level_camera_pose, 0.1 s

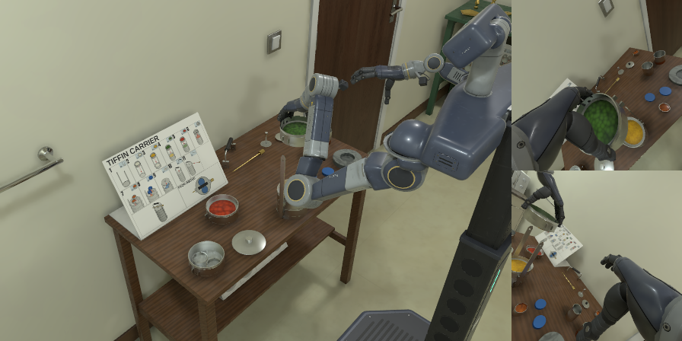R 406 896 1594, -50 86 6, -86 -50 12, 96, tips 15 -28 114, 22 121 114, 4 121 116, -13 122 112, -28 115 94. L 142 895 1365, 1 100 0, 54 0 -84, 96, tips 16 13 122, 21 -112 120, 4 -111 124, -13 -107 121, -28 -104 103. Base. Camera 1255, 0 62 79, 100 0 0
R601724648450586506414450512096t500500500i500500500m500500500r500500500l500500500 L535724591501600500554500416096t500500500i500500500m500500500r500500500l500500500 B500500500

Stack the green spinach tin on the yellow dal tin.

R601724649l499503497 L535725592500600500553500415095t494484502i497514504m501516502r504510502
